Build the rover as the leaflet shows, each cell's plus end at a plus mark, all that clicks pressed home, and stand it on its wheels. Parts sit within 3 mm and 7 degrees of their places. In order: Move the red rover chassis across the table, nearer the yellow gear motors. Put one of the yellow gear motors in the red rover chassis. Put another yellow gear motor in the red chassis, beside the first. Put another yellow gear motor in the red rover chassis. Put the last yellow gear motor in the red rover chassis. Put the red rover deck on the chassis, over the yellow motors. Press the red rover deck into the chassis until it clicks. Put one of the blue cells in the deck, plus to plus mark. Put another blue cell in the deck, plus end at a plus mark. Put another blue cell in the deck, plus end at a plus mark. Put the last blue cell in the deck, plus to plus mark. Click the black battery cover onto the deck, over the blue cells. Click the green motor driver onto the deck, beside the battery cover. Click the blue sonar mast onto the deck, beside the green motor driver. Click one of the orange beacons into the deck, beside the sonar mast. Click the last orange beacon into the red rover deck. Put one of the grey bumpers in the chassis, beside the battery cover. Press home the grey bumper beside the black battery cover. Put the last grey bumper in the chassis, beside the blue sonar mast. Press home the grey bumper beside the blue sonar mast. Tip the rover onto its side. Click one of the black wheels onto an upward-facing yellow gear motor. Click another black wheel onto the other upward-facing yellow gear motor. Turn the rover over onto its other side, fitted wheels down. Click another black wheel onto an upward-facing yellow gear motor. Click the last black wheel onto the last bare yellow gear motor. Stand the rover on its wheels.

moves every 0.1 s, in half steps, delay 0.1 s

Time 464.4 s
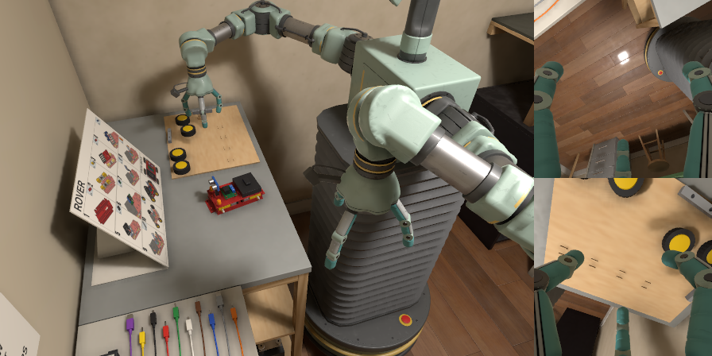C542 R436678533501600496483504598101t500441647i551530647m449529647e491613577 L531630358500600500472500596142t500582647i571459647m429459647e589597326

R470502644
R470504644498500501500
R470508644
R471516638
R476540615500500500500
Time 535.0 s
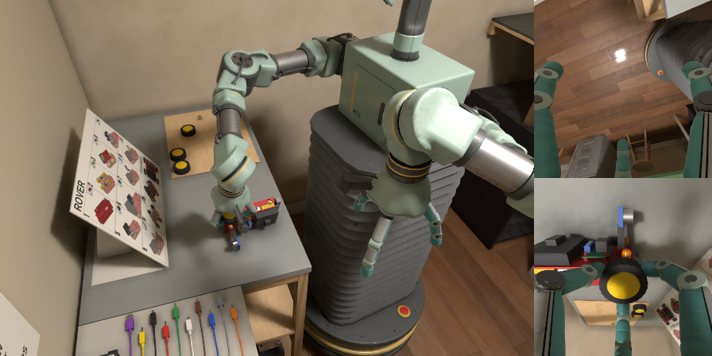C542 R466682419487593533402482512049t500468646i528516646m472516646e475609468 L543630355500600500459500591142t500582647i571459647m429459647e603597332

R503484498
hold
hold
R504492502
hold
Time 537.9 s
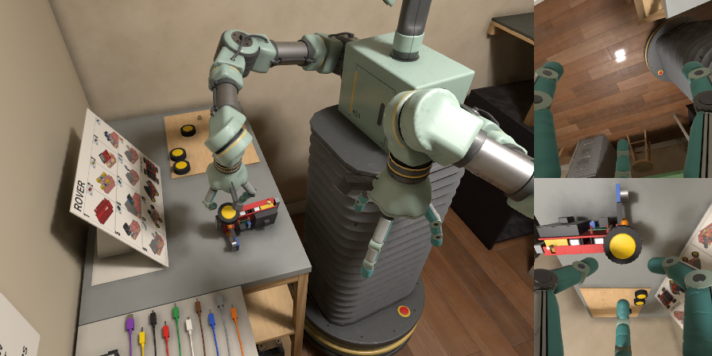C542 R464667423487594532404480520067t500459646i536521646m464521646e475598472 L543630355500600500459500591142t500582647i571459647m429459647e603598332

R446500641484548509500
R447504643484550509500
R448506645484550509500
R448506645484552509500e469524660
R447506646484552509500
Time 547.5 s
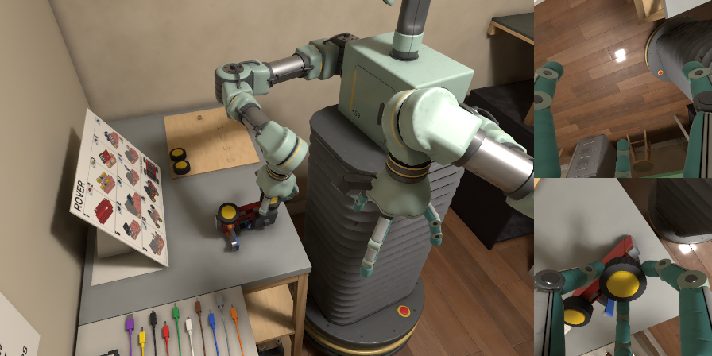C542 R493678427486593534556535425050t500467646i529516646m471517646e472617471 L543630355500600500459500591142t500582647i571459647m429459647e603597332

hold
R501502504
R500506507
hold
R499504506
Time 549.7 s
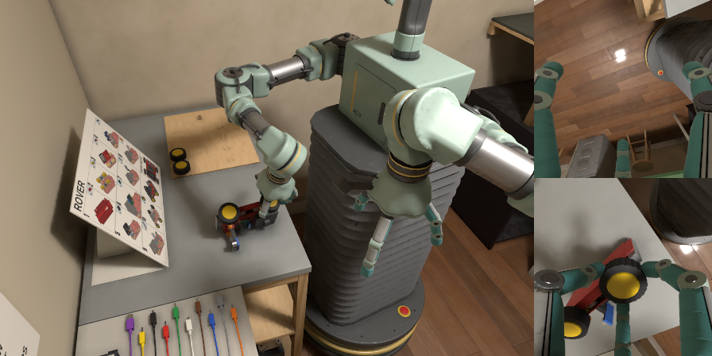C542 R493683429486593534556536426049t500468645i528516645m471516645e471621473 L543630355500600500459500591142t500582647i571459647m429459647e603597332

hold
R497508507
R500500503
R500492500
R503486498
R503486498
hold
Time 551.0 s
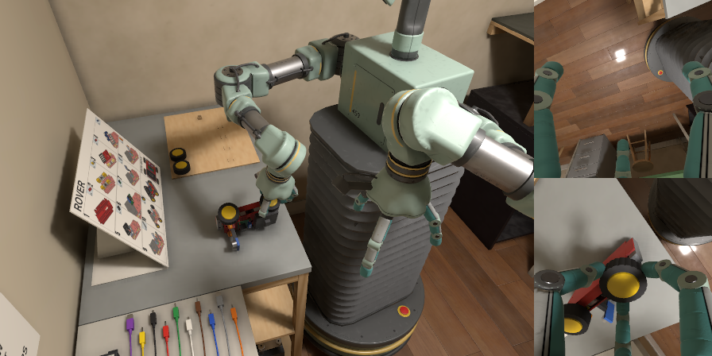C542 R493681428487593534557535426049t500468645i527517645m471517646e471619472 L543630355500600500459500591142t500582647i571459647m429459647e603597332

Rt500509497i488493496m513493496
Rt500499500i500501500m499500500
Rt500498500i501501500m498501500
Rt500497500i502501500m497501500
Rt500496500i502501500m497501500
Rt500495501i505502500m497502500
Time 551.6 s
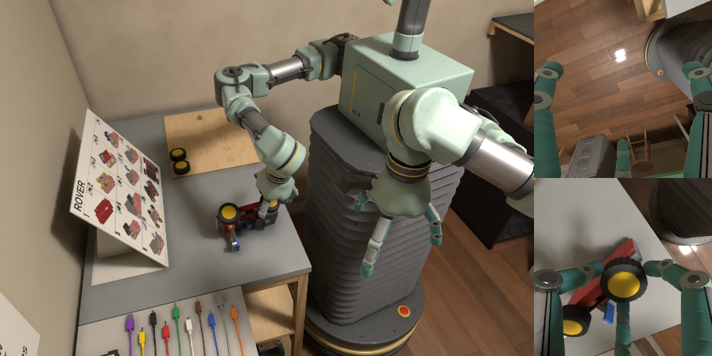C542 R493682429487593534557536426055t500465645i530518646m468518646e471620472 L543630355500600500459500591142t500582647i571459647m429459647e603597332

Rt500496501m497502500
Rt500497501
Rm499501501
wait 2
R505476497
R507452490
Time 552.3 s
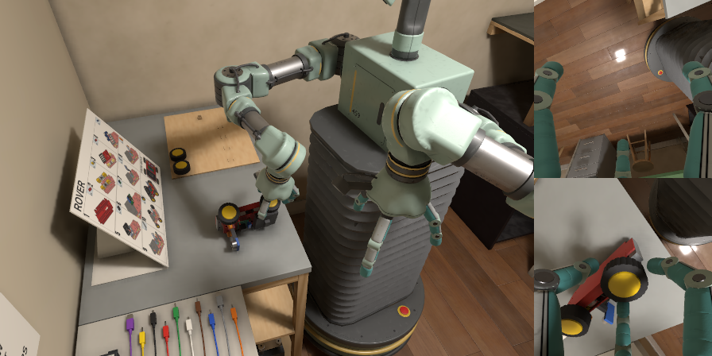C542 R493682429486593534557536426065t500460646i535520646m465521647e471620472 L543630355500600500459500591142t500582647i571459647m429459647e603597332

R506424488
R504414495498506501500t500495501i504502501m496502500
R498428511494528509500t500493501i506503501m494503500
R494454526490552517500t500494500e487478526
R494500529492550516500e484508526
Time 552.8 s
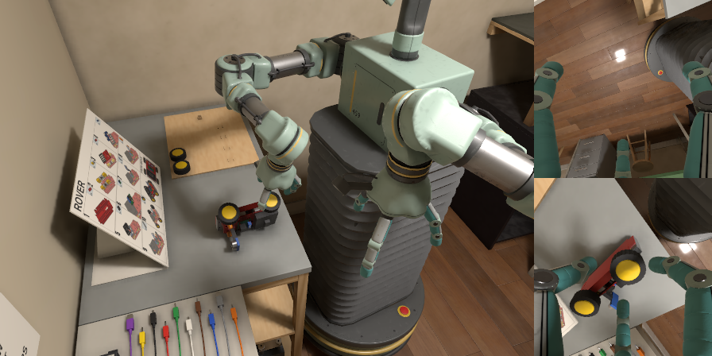C542 R493669428487593534550536421075t500454647i539523647m461523647e471610473 L543630355500600500459500591142t500582647i571459647m429459647e603597332

R495534521e487532516
R498540511498514504500e493536505
Re499522498
R502510503
hold
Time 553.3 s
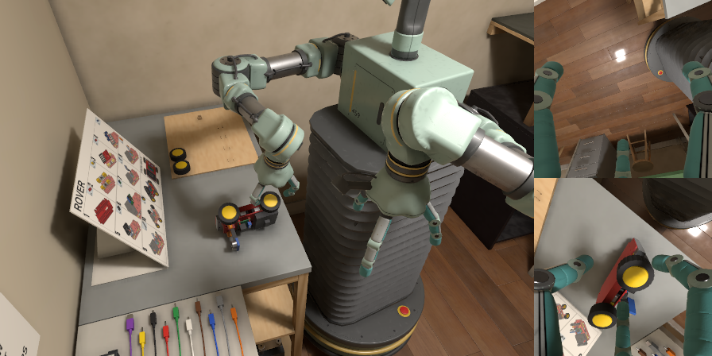C542 R492673430488593533533536412078t500453647i541523647m459524647e470615475 L543630355500600500459500591142t500582647i571459647m429459647e603598332

hold
hold
R497514510
R495528513
R494538516
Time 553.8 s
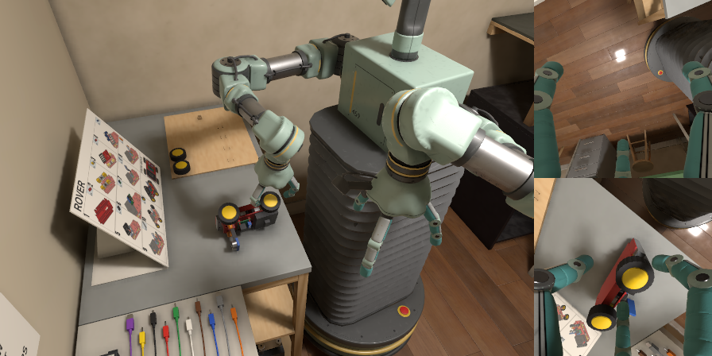C542 R492675431487593533533536412078t500453647i541523647m459524647e469616475 L543630355500600500459500591142t500582647i571459647m429459647e603598332

R496534515
R498522514
hold
hold
Rt500504500i496498500m504498500
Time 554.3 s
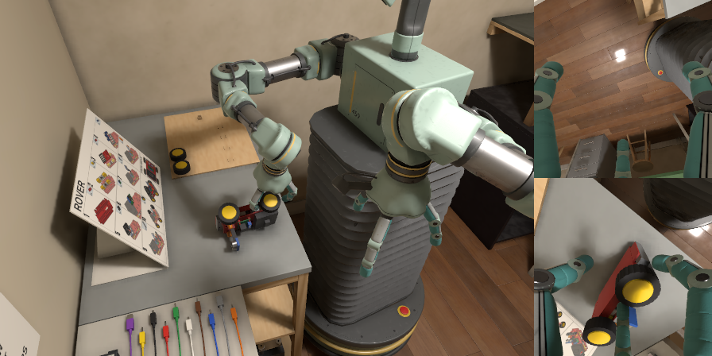C542 R491680433488593533533536412078t500453647i541523647m459524647e468619477 L543630355500600500459500591142t500582647i571459647m429459647e603598332

R501498502t500512500i491495500m510494500
Rt500504499i495497499m505497499
Rt500502500m502499500
Rt500501500i498499500m502499500
Rt500507500i493496499m507496499
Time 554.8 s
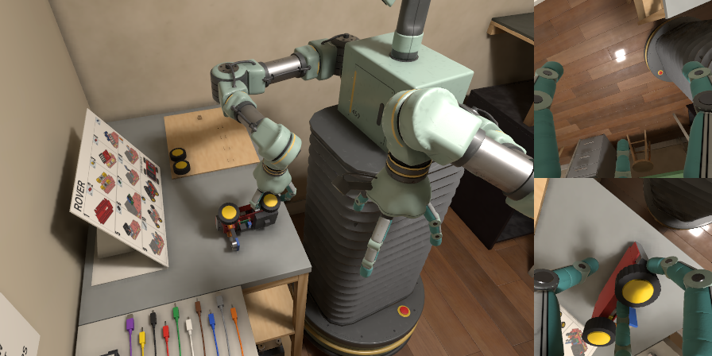C542 R491680433488593533533536412065t500459646i535520646m465520647e468620477 L543630355500600500459500591142t500582647i571459647m429459647e603598332

Rt500510498i488493497m512493497
Rt500510497i486493496m514493496
Rt500506498
Rt500495502i497502501m503502501
Ri497503501
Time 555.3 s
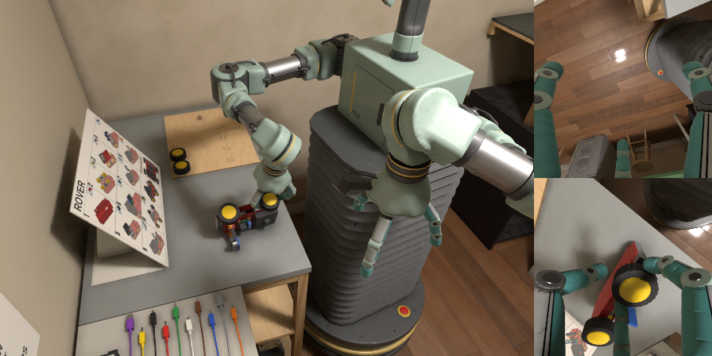C542 R491680433488593533533536412054t500470645i534516646m466517646e468620477 L543630355500600500459500591142t500582647i571459647m429459647e603598332

Ri496503501m504502501
Rm505501499
Ri494501499m506500499
hold
Ri493500499m506499499
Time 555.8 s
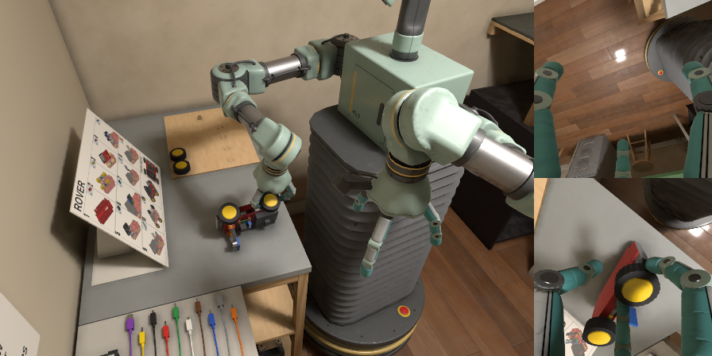C542 R491680433487593533533536412060t500464647i534519647m466519647e468620477 L543630355500600500459500591142t500582647i571459647m429459647e603598332

Ri492500498m507499498
R501498504497500500500
R498496511493500497500i491499498m508498498
R494494519488500496500
R490492531480500492500i491499498m509498498
R486494542473500490500i490499498
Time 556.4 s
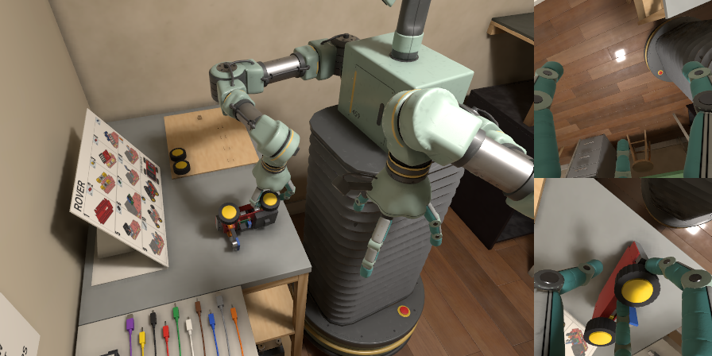C542 R491680434489595530533532411060t500464647i534519647m466520647e467620479 L543630355500600500459500591142t500582647i571459647m429459647e603598332

R483496552465500485500m510497498
R479498557458500483500i489498498m510496498
R478502562456500482500m511496498
R478506562456502482500i488498498
R480508561465502485500i488498497m512496497
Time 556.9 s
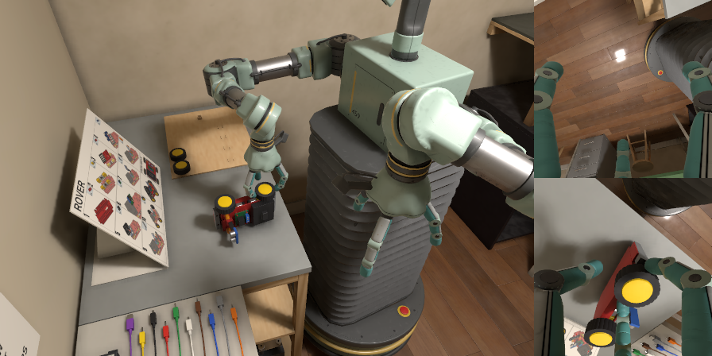C542 R487680444500600502535502406059t500464647i533519647m466519647e460632507 L543630355500600500459500591142t500582647i571459647m429459647e603598332

R480510558476500490500m512496497
R482512554487500495500i488498497m513495497
R483514552493500497500i488499497m514496497
R481518550496500498500i487499497
R483522549496500498500m515496497
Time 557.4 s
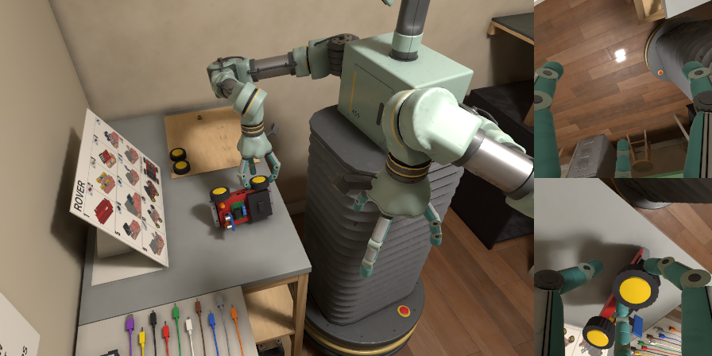C542 R483683454504599490535489407058t500464647i533518646m466518647e460638526 L543630355500600500459500591142t500582647i571459647m429459647e604598332

R482524547m516496497
R484526546496500498500
R484528543i486500497m516496496
R487530541497500500500m517496496
R488532538497500500500
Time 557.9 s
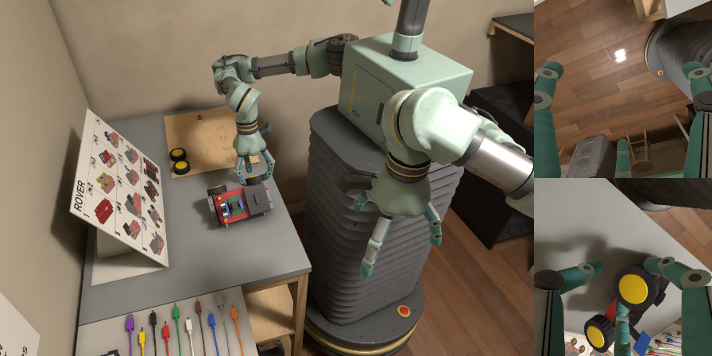C542 R480688463505599488535487407058t500464647i533518647m466518647e463642538 L543630355500600500459500591142t500582647i571459647m429459647e603598332

R488534535497500500500i485499497
R489536533496500498500m518497495
R489538530i484499497
R491536526497502500500m518497495
R493534522497502500500i483499497m519497495
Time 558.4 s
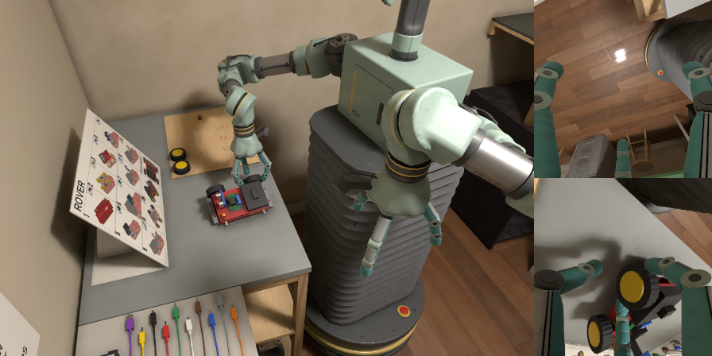C542 R477696469507599486535484408058t500464647i533518647m467518647e466646546 L543630355500600500459500591142t500582647i571459647m429459647e603598332

R497528517
R498522511497500500500i482498496
R499512508
R499506506i481498495m519496494
R501500504498500501500i481497495m520496494
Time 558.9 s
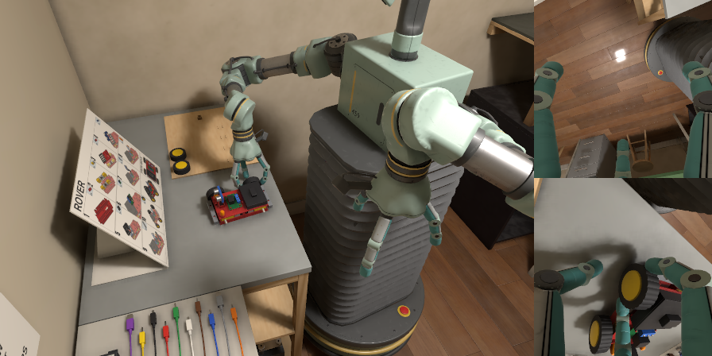C542 R477701471507599484534483408059t500464647i534519647m467519647e468649550 L543630355500600500459500591142t500582647i571459647m429459647e603598332

Ri480497495
hold
Ri480496494m520495494
Ri479496494m521495494
hold
Rt500494500i483499495m517498495
Rt500487500i491503497m509502497
R501498502i493504497m507503497
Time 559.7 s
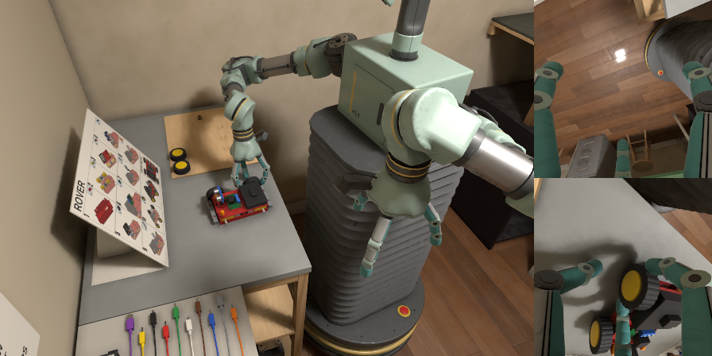C542 R477701471507598484535482408061t500461647i533520647m467519647e468649550 L543630355500600500459500591142t500582647i571459647m429459647e603598332

Ri494504497m506504497
Ri495503498m504503498
Ri497502499m503502499
Ri498502499m501502499
Ri499502500m500502500
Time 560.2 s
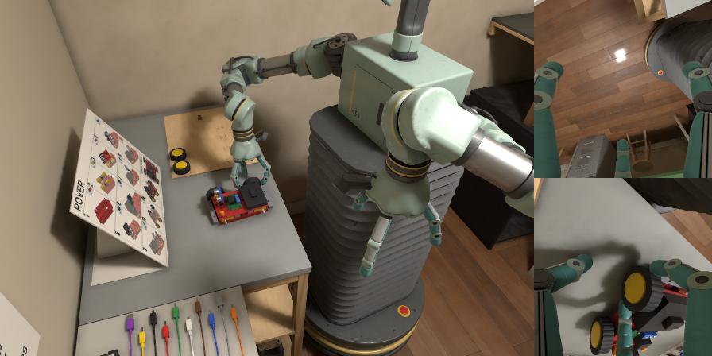C542 R477701471507598484534483408072t500452647i535525645m466523645e468649550 L543630355500600500459500591142t500582647i571459647m429459647e603598332

Ri500501500m498502500
Ri501501501m497502501
Ri502501501m496501501
Ri503501501m494499501
Ri505498501
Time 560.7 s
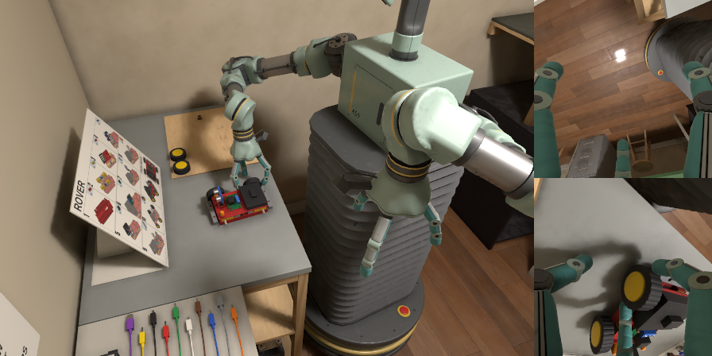C542 R477701471507598484535483408078t500452647i537527646m461525646e468649550 L543630355500600500459500591142t500582647i571459647m429459647e603598332

Ri505498500
Rm498500500
hold
Ri501500500
R503498500
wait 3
R501476504
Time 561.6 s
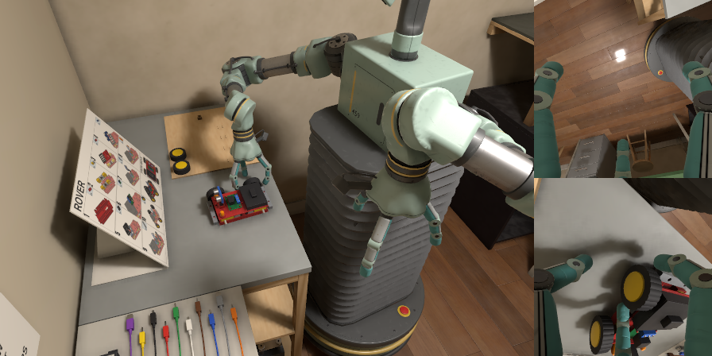C542 R477701471507598484534483408081t500452647i542525646m458524646e468649550 L543630355500600500459500591142t500582647i571459647m429459647e603598332

R499452508
R499424508
R501410504t500498500i501501500m499501500
R503406493503500500500
R507414478510500503500
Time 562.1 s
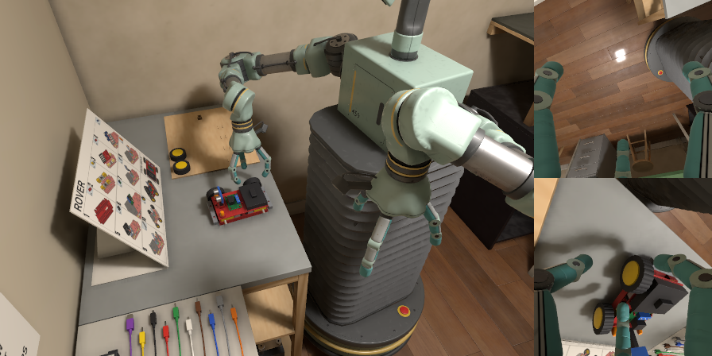C542 R476690471506598484534483408083t500451647i543525646m457525646e466642549 L543630355500600500459500591142t500582647i571459647m429459647e603598332

R509436461522500507500i501500500
R513458449533500511500
R516478437542502514500
R517488431546502516500
R518494426547502518500
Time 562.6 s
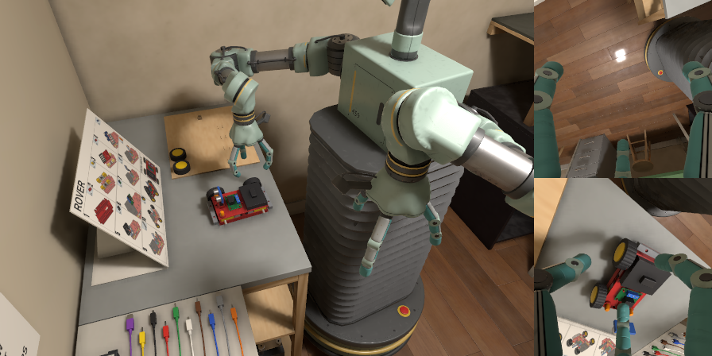C542 R478680463501600502535501406084t500450647i543525646m457525646e459630525 L543630355500600500459500591142t500582647i571459647m429459647e603598332

R518496426548502520500
R518498426547502521500
R520500427546502519500
R517506434546502519500
R516518442542502517500e553460357
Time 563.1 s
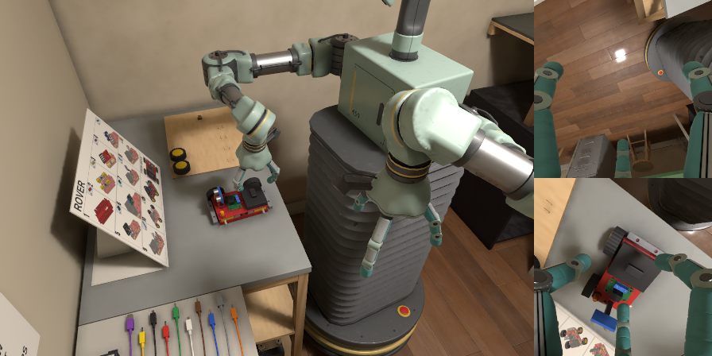C542 R481680449489594534531535412084t500450647i543525646m457525646e462619491 L543630355500600500459500591142t500582647i571459647m429459647e603598332

R512536457529500514500
R508550470
R506544484
hold
hold
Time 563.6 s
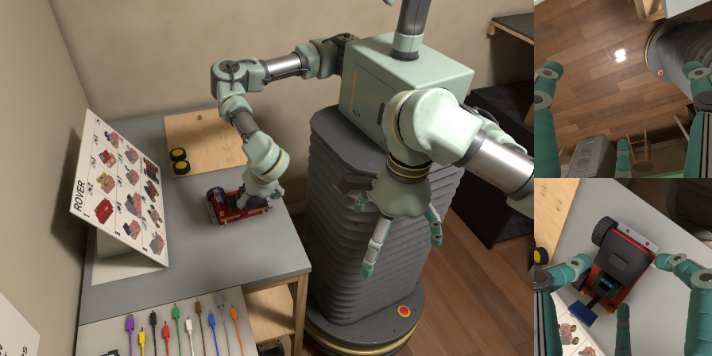C542 R483687442483586549528552419084t500450647i543525646m457525646e468620477 L543630355500600500459500591142t500582647i571459647m429459647e603597332

R501502502
hold
hold
R499512513500498500500
R498526521
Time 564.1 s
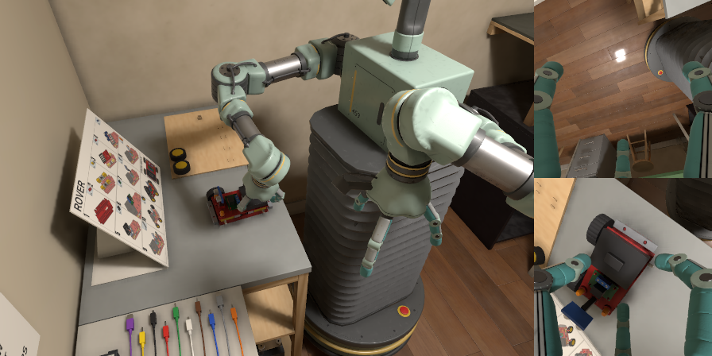C542 R483688441483586548528551419084t500450647i543525646m457525646e468620477 L543630355500600500459500591142t500582647i571459647m429459647e603598332

R497534527
R496532525500498500500
hold
R498510511
R501502504
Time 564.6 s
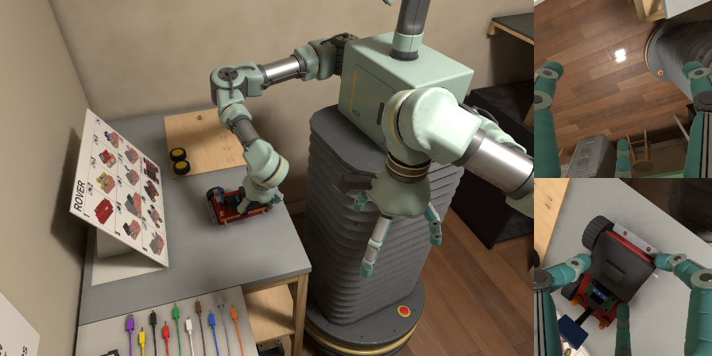C542 R482694445483586548529551419084t500450647i543525646m457525646e467624480 L543630355500600500459500591142t500582647i571459647m429459647e603598332

Rt500504500i496498500m504498500
Rt500511500i491495500m504497500
Rt500505500i496498500m504497500
Rt500505500i496498500m504497500
Rt500503500i500500501m504498500
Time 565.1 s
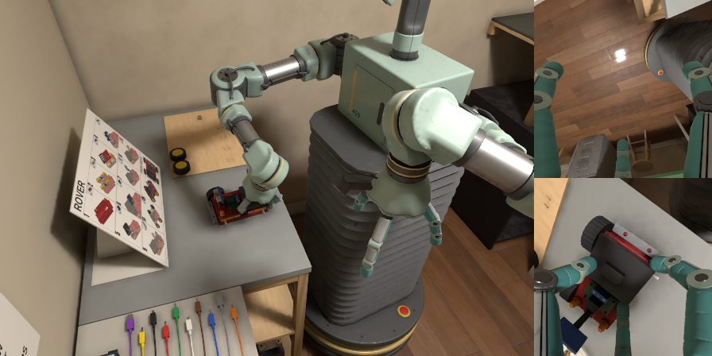C542 R482694445483586548529551419072t500457647i538522647m461523646e467624480 L543630355500600500459500591142t500582647i571459647m429459647e603598332

Rt500502500i498499500m502499500
Rt500504499i494496499m506497499
Rt500507498i488494497m510494498
Rt500508498i486493497m513493498
hold
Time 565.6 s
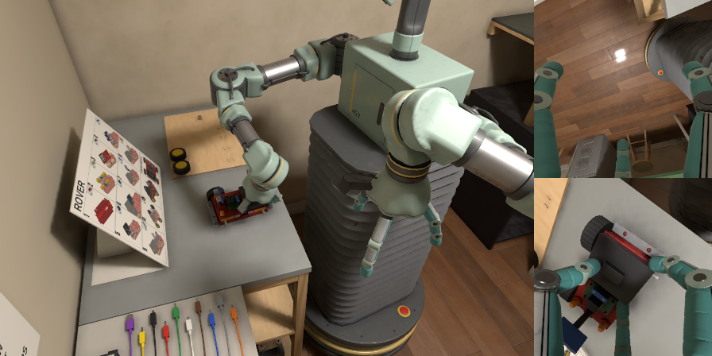C542 R482694445483586548529551419064t500464645i537520646m462520646e467624480 L543630355500600500459500591142t500582647i571459647m429459647e603598332

Rt500495501i497501500m504500500
Rt500493502
Ri496502500m505501500
Ri495501500m506500500
Ri494500500
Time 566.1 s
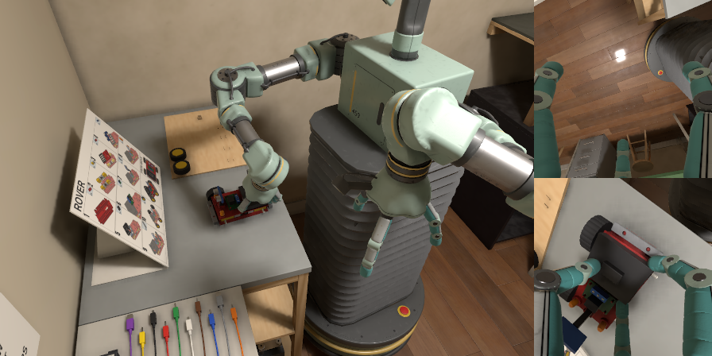C542 R482694445483586548529551419068t500461647i538521647m462521647e467624480 L543630355500600500459500591142t500582647i571459647m429459647e603597332

Rm507499500
Ri493500499
Ri492500499m508498499
R500494507493500497500m509498499
R498488511487500495500i491499499
R496482518477500492500i491499498m510498498
R493476525470500489500m510497498
R490470531462500485500i490498498m511496498
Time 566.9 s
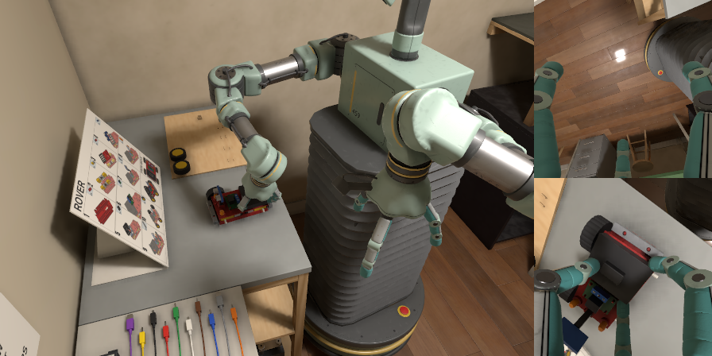C542 R481693446485590542531544416068t500461647i537521647m463522647e464625488 L543630355500600500459500591142t500582647i571459647m429459647e603598332

R489466537457500484500i489498498m511496498
R487464541453500482500
R484464543450500481500i488497498m512496497
R484466546449502480500i488497497m512495497
R481470550449502480500i487497497m512495497
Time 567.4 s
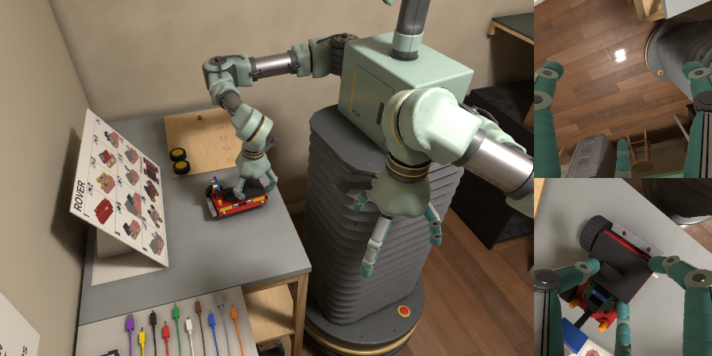C542 R479687452495599513534514407067t500460647i537521647m463521647e459630514 L543630355500600500459500591142t500582647i571459647m429459647e603598332

R483474552449502480500m513495497
R482478554450500481500i486498497
R482482554450500481500
R481484556451500483500i485498497m514496497
R481488556460500485500
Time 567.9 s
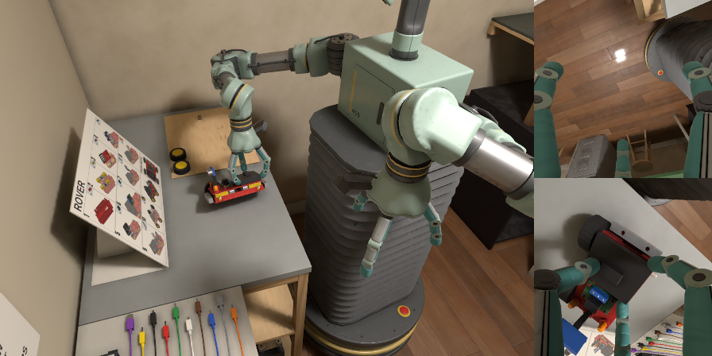C542 R476683460507598482534480408066t500460647i537520647m463520647e462638539 L543630355500600500459500591142t500582647i571459647m429459647e604598332

R481488556470500489500i485498497m515496496
R482490554487500495500i484498497
R481492553500502500500m516496496
R483494552510502503500i483498497
R483496552513502505500m517495497
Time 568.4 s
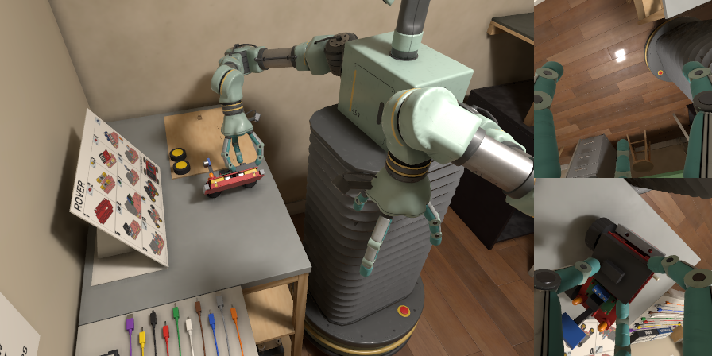C542 R472681471513593465532462413066t500460647i537520646m463520646e471641561 L543630355500600500459500591142t500582647i571459647m429459647e603598332

R483500552513500505500
R483504552516500506500i482498497m518495497
R483508549516500506500m518496496
R483510549516500506500m519496496
R486508542513500505500i482498497
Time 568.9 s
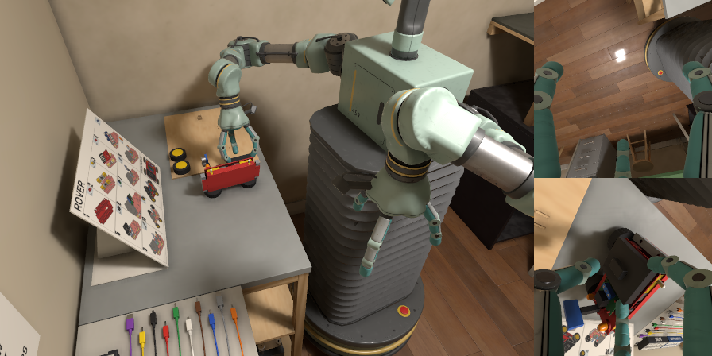C542 R469681480511596473533471410066t500460647i536520647m463520647e472637565 L543630355500600500459500591142t500582647i571459647m429459647e603598332

R488506538513500505500i481498496m520496496
R490504531511500505500
R493502525508500504500i480498496m521496496
R496500518
R496500512504500502500m521496495
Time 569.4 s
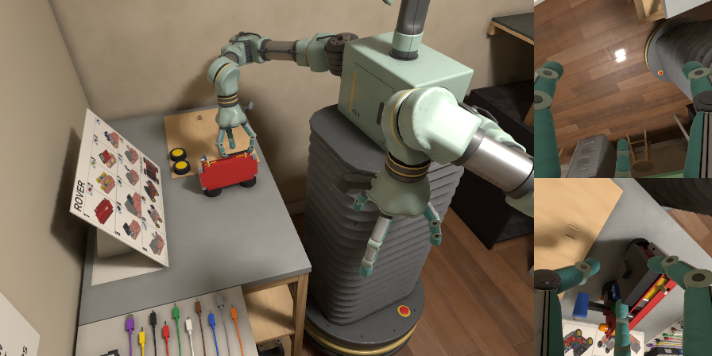C542 R466683488508598481534479408066t500460647i536520647m463520647e474635568 L543630355500600500459500591142t500582647i571459647m429459647e603598332

Ri479497496m522496495
hold
Ri478497495
Rm523496494
hold
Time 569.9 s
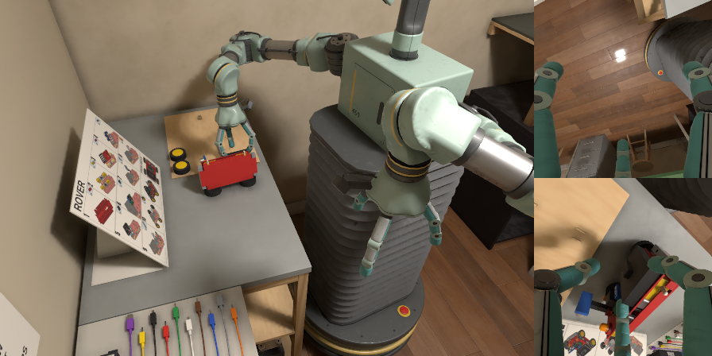C542 R466683489507598482534481408066t500460647i537520647m463520647e474635568 L543630355500600500459500591142t500582647i571459647m429459647e603598332

Ri477497495
Rt500495500i481499495m520498495
Rt500487500i489504497m512503497
Ri490505497m510504497
Ri492504498m508504498
Ri493502499m507502498
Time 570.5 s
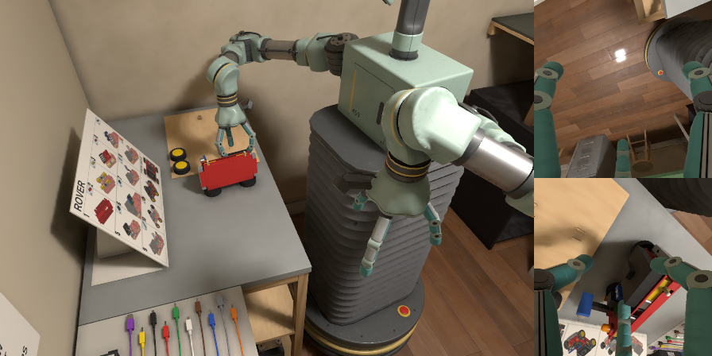C542 R466683489507598482534481408077t500450647i537525646m463524646e474635568 L543630355500600500459500591142t500582647i571459647m429459647e603598332

Ri494502499m506501499
Ri496502499m505501499
Ri497502499m503501499
Ri498501500m502501500
Ri499501500m501501500
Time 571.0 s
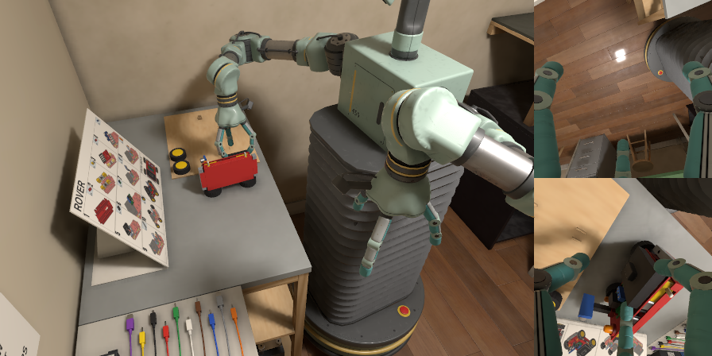C542 R466683489507598482534481408082t500448647i538528646m462528646e474635568 L543630355500600500459500591142t500582647i571459647m429459647e603598332

Ri500501500m500501500
Ri501501500m499500500
Ri502501501m498500500
Ri502500501m497500500
Ri505497501m495498501
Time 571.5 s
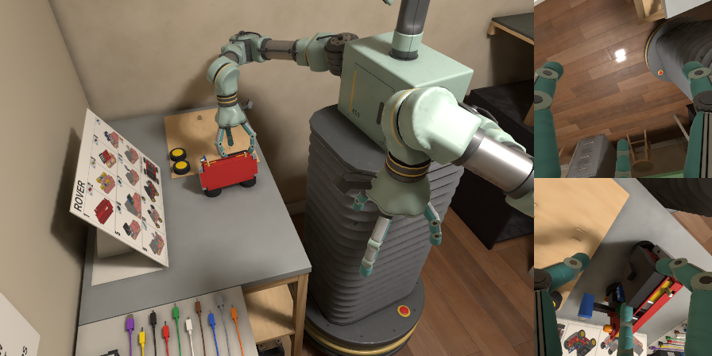C542 R466683489507598482534481408085t500448647i540530646m461528646e474635568 L543630355500600500459500591142t500582647i571459647m429459647e603598332

Ri505497500m495499501
Rt500498500i505498500m494499501
R500500510m495500500
R497502517m495501500
hold
